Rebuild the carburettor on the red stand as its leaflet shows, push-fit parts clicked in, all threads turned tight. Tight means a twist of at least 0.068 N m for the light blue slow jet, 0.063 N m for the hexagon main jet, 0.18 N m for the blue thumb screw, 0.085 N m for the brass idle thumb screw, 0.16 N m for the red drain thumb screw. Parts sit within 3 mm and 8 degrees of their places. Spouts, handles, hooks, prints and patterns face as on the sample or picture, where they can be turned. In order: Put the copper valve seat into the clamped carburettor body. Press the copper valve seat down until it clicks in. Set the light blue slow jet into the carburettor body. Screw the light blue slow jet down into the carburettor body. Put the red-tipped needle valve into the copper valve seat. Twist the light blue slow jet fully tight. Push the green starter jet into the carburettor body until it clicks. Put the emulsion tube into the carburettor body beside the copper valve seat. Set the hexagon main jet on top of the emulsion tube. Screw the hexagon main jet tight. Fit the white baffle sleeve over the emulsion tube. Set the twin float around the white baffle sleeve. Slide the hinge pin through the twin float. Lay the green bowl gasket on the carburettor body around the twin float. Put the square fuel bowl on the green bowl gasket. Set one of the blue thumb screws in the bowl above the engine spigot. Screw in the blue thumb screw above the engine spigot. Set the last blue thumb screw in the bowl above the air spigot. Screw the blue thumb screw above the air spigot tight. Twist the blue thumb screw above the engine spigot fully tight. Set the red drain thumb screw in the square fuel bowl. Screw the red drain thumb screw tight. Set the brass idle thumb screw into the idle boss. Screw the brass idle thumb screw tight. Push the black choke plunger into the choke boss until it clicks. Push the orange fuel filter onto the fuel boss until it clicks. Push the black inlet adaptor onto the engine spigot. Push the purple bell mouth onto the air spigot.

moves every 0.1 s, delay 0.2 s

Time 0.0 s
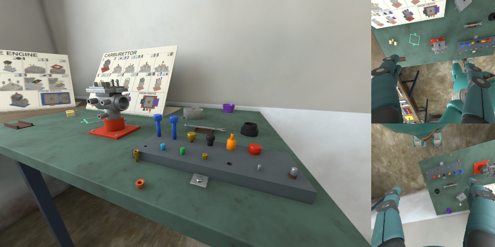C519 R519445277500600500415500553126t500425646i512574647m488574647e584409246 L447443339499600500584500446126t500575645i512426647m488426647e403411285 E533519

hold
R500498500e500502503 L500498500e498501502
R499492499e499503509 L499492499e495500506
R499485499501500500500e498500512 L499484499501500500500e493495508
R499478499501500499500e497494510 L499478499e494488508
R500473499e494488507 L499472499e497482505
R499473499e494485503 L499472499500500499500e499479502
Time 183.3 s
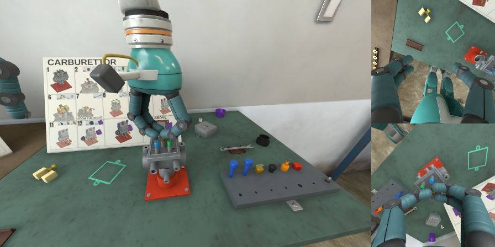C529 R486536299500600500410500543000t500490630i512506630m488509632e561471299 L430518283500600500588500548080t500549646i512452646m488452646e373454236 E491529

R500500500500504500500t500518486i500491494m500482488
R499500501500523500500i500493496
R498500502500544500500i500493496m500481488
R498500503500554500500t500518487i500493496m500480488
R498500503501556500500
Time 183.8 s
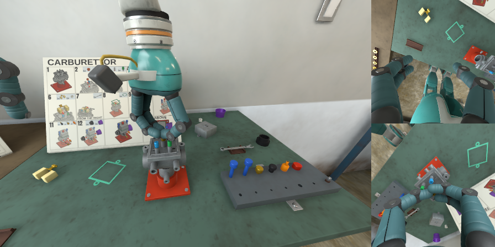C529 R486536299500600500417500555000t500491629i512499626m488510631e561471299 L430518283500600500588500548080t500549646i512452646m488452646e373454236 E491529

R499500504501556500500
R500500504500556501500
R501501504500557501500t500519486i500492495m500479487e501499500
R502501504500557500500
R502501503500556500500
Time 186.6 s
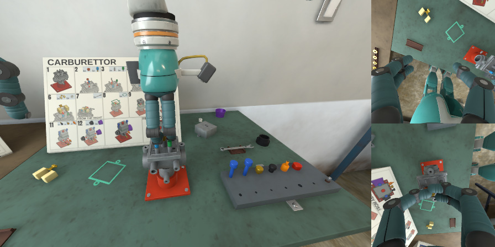C529 R489536300501600500507500400000t500489630i512500628m488511632e564474299 L430518283500600500588500548080t500549646i512452646m488452646e373454236 E491529

Rt500500499i500506502
Rm500499499
R500500501500487500500
R500500502500465500500
R499500503500450500500
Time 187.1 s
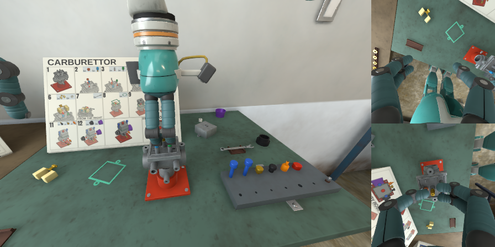C529 R489536300501600500507500400013t500484629i512514630m488515631e564474299 L430518283500600500588500548080t500549646i512452646m488452646e373454236 E491529

R499500503500445500500
R498500502500444499500
R498500502500444499500
R497499501500444500500
R497499501499444500500
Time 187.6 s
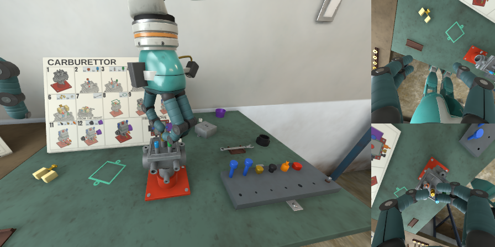C529 R488537302501600500580500440013t500484629i512514630m488515631e563473299 L430518283500600500588500548080t500549646i512452646m488452646e373454236 E491529

R497500500500444500500
R497501500500444500500
R498500499500444500500
R498500498500444499500
R499500498500444499500
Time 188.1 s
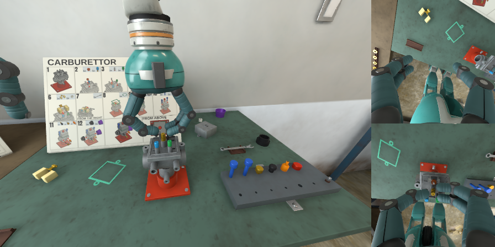C529 R487536302500600500592500540013t500484629i512514630m488515631e562472299 L430518283500600500588500548080t500549646i512452646m488452646e373454236 E491529

R499500498500444500500
R499500498500444500500
R499500498500444500500
R499500497500444500500
R501500497500444500500
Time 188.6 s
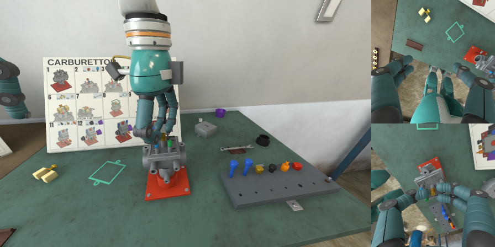C529 R486536301500600501511499599013t500484629i512514630m488515631e561472299 L430518283500600500588500548080t500549646i512452646m488452646e373454236 E491529

R502500497500443499500
R502500498500444499500
R501500499500456500500
R501500500500479500500
hold
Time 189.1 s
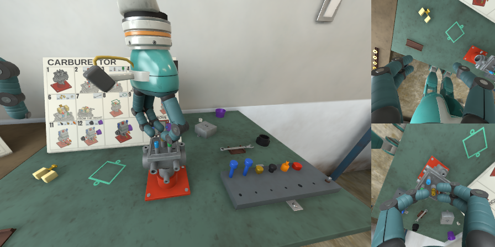C529 R486536299500600501419500559013t500484629i512514630m488515631e561471299 L430518283500600500588500548080t500549646i512452646m488452646e373454236 E491529

hold
hold
Rt500505500i500495500m500495500
hold
Rm500495500
Rt500504500i500495500m500495500
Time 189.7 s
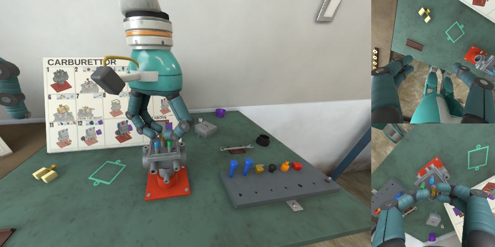C529 R486536299500600501410500543009t500487629i512512630m488513631e562471299 L430518283500600500588500548080t500549646i512452646m488452646e373454236 E491529

Rt500503500i500495500m500495500
Rt500503500i500495500m500495500
R499500500500512500500t500502498i500498499m500497498
R498500501499534500500t500509492i500494495m500491493
R498501502500550500500t500515487i500490491m500486489
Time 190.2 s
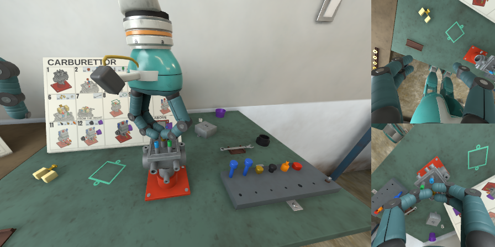C529 R486536299500600501411500545000t500490630i512505630m488509632e562471299 L430518283500600500588500548080t500549646i512452646m488452646e373454236 E491529

R499500503500555500500t500517487i500490492m500484489e499498500
R499500503500557501500t500518487i500491495m500482489
R500500504501557501500
R500500504500556500500m500481488
R501500504500556500500i500492495m500480488
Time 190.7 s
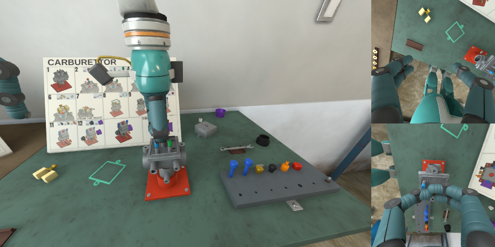C529 R486536300500600500484500599000t500491629i512499626m488510631e561471299 L430518283500600500588500548080t500549646i512452646m488452646e373454236 E491529

R502500504500556500500
R503500503500557500500
R503500503500556500500
R504501502500557500500t500519486m500480487
R504501501501557500500
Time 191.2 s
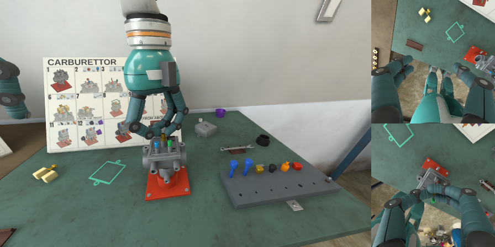C529 R486536302500600500584500555000t500491630i512498627m488509632e561472299 L430518283500600500588500548080t500549646i512452646m488452646e373454236 E491529

R504501500501556500500
R505501499500556500500
R505501499499556500500
R504501498500556500500
R504501497500556500500
